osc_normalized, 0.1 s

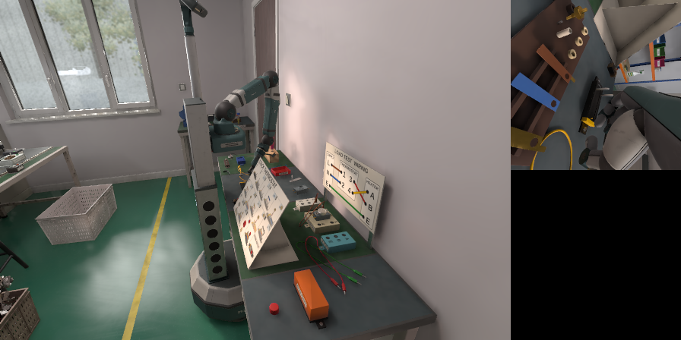R 192 66 857, -42 34 -84, -52 -85 -8, 8, tips 18 30 107, 18 64 108, 6 44 75. Base. Camera -171 -1275 1491, 26 88 -40, 95 -30 -4

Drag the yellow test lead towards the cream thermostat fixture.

[-0.025, 0.015, -0.037, -0.043, 0.016, 0.019, 0.82, 0.000, 0.000, 0.000, 0.000, 0.000, 0.000, 0.000, 0.000, 0.000, 0.000, 0.000, 0.000]
